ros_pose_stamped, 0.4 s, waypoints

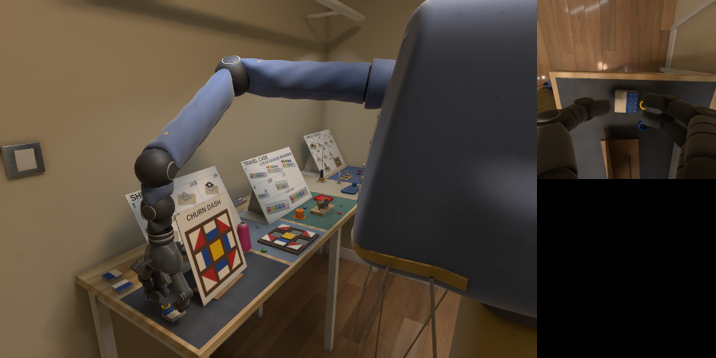R 591 268 46, 0 0 -100, 99 -12 0, 45, tips 0 -34 159, 15 33 160, -15 33 161. Base. Camera 39 738 579, 46 -84 -29, -88 -48 0
pose: {position: {x: 0.5912, y: 0.2685, z: 0.0461}, orientation: {x: -0.750, y: -0.662, z: 0.000, w: 0.002}}
gripper: {position: 0.0449}
thumb: {thumb_x: 0.0000, thumb_y: -0.0343, thumb_z: 0.1588}
index: {index_x: 0.0152, index_y: 0.0328, index_z: 0.1604}
middle: {middle_x: -0.0152, middle_y: 0.0334, middle_z: 0.1605}
base: {forward: 0.0000, left: 0.0000, turn_left: 0.000}

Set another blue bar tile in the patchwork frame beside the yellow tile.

pose: {position: {x: 0.5900, y: 0.2587, z: 0.0319}, orientation: {x: -0.751, y: -0.661, z: -0.002, w: 0.001}}
gripper: {position: 0.0447}
thumb: {thumb_x: 0.0000, thumb_y: -0.0345, thumb_z: 0.1589}
index: {index_x: 0.0152, index_y: 0.0336, index_z: 0.1603}
middle: {middle_x: -0.0152, middle_y: 0.0335, middle_z: 0.1604}
